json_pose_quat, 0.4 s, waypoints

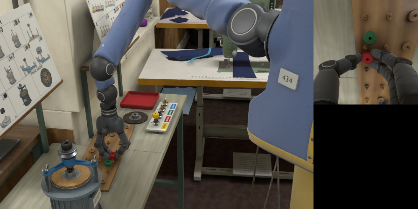R 335 -688 36, -1 0 -100, 61 -79 0, 17, tips 0 -20 175, 15 21 178, -15 19 178. Base. Camera 1063 538 936, -55 -71 -44, -78 63 -4
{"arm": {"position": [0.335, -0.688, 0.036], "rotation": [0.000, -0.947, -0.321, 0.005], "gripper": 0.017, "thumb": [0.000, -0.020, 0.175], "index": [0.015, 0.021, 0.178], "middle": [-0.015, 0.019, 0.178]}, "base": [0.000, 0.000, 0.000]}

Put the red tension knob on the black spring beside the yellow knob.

{"arm": {"position": [0.321, -0.694, 0.057], "rotation": [0.000, -0.932, -0.363, 0.005], "gripper": 0.003, "thumb": [0.000, 0.002, 0.166], "index": [0.015, 0.003, 0.171], "middle": [-0.015, 0.003, 0.171]}}
